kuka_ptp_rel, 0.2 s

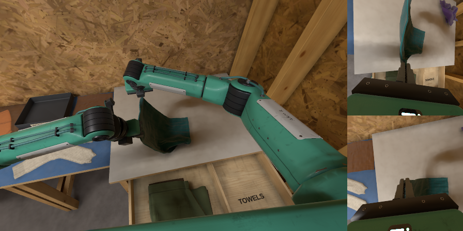R joints 76 3 -83 71 50 -78 63, 725 90 359, 47 4 -88, 11 -99 2, 4. L joints 60 45 -74 132 50 -76 84, 480 90 369, 38 -34 -86, -6 -94 34, 3. Torso joints 787. Base. Head -6 49. Camera 134 -6 866, 65 -7 -76, -10 -99 0

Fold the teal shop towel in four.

R: PTP_REL {A1 2.47, A2 -0.11, A3 0.55, A4 0.68, A5 2.10, A6 -1.79, A7 -0.04}
R: GRIP(0.0)
L: PTP_REL {A1 3.15, A2 -1.44, A3 1.56, A4 0.87, A5 3.36, A6 -4.26, A7 1.29}
L: GRIP(0.3)
